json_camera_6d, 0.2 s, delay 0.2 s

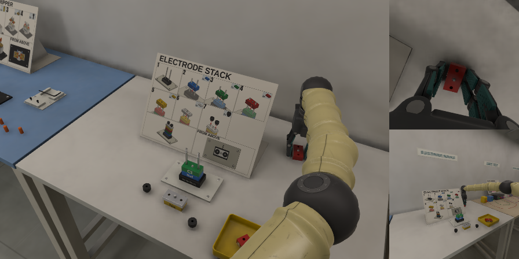R 349 67 1049, -1 77 64, 97 16 -18, 48. Base. Camera 744, 1 -77 -64
{"arm": {"position": [0.349, 0.067, 1.049], "rotation": [0.237, -0.621, 0.747, 0.972, 0.156, -0.178], "gripper": 0.048}, "base": [0.000, 0.000, 0.000]}

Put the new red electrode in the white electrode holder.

{"arm": {"position": [0.349, 0.068, 1.051], "rotation": [0.237, -0.622, 0.746, 0.972, 0.156, -0.178], "gripper": 0.008}, "base": [0.000, 0.000, 0.000]}
